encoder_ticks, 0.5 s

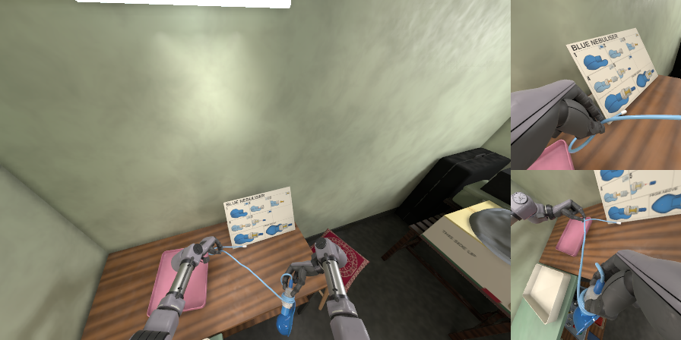R joints 36 0 48 46 -102 -2, 473 -102 236, -80 46 -38, 59 57 -57, 26, tips 15 25 125, 22 65 125, 5 68 126, -12 43 56, -28 40 51. L joints 31 6 44 48 -37 -24, 638 236 142, 11 -44 -89, -99 0 -12, 0, tips 15 -37 126, 21 -54 126, 5 -50 127, -12 -43 56, -28 -40 51. Torso joints 704. Base. Head 6 40. Camera 245 9 1028, 76 8 -64, 10 -99 0
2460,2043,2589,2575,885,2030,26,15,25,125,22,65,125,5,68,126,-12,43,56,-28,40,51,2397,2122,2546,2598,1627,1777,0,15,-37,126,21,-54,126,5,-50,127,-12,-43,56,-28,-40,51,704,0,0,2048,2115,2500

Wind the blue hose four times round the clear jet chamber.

2279,2091,2704,2911,885,2176,11,19,62,111,21,48,119,5,49,118,-12,43,56,-27,40,51,2412,2107,2497,2658,1630,1701,0,16,-55,120,20,-45,123,5,-43,123,-12,-43,56,-27,-39,51,704,0,0,2048,2114,2500
